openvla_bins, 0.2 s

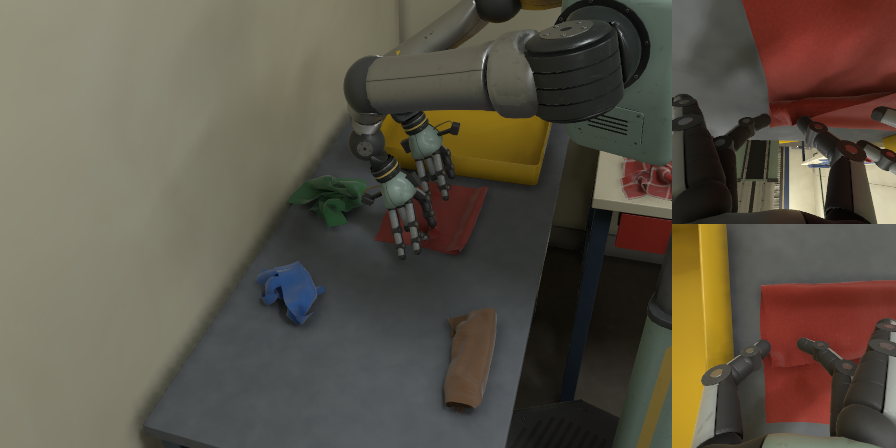R 266 -107 1675, 53 77 36, -35 58 -73, 30, tips 0 -25 145, 23 99 133, 0 23 146, -23 98 133. L 198 7 1535, 58 76 31, 41 -60 69, 30, tips 0 25 145, 23 -97 134, 0 -23 146, -23 -102 130. Base. Camera 998, -7 -79 -61

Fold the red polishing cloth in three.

122 121 127 134 120 140 50 128 128 128 128 128 127 128 129 128 128 128 128 120 121 127 132 118 138 52 128 128 128 128 128 128 128 128 129 128 128 128 128 128 128
